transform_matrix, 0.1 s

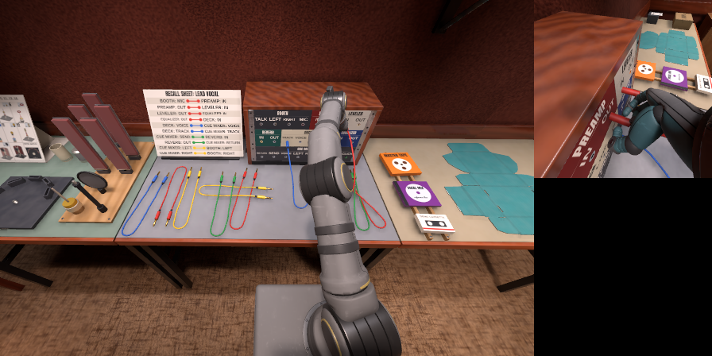R 705 -89 222, 60 26 -75, -4 -93 -36, 12, tips 14 21 91, 14 56 91, 5 35 59. Base. Head 0 49. Camera 17 160 711, 66 0 -75, 0 -100 0
matrix: 0.796 -0.044 0.604 0.705 -0.247 -0.934 0.259 -0.089 0.553 -0.355 -0.754 0.222; gripper: 0.012; thumb: 0.014 0.021 0.091; index: 0.014 0.056 0.091; middle: 0.005 0.035 0.059
base: 0.000 0.000 0.000
head: -0.001 0.851

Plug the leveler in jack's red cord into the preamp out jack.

matrix: 0.796 -0.046 0.604 0.704 -0.249 -0.934 0.257 -0.092 0.552 -0.355 -0.755 0.221; gripper: 0.016; thumb: 0.014 0.021 0.090; index: 0.014 0.062 0.092; middle: 0.005 0.036 0.065
